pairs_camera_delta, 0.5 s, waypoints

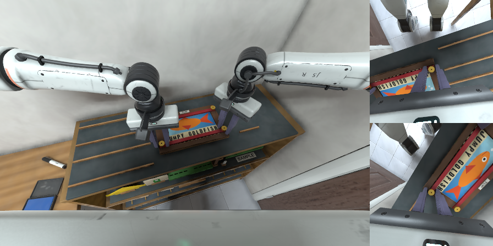R 151 17 528, 0 58 81, -68 -60 43, 28. L -82 70 488, 0 58 81, -99 10 -6, 28. Base. Head 0 54. Camera 486, 0 -58 -81

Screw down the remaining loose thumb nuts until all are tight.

R: position x=+0 y=+0 z=+0 rotation rx=+0.0 ry=-39.3 rz=-54.8 | L: position x=+0 y=+0 z=+0 rotation rx=-0.5 ry=-39.5 rz=-54.8 | base forward=+0 left=+0 turn_left=+0.0 | head pan=-0.2 tilt=-0.1
